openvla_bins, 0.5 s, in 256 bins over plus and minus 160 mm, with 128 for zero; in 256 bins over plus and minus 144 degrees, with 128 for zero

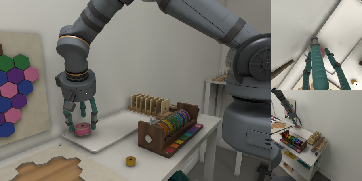R -186 112 672, -10 78 62, 77 -34 54, 68. Base. Camera 308, 0 -97 -23

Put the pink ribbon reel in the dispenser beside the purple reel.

210 81 149 122 137 133 128 128 128 128
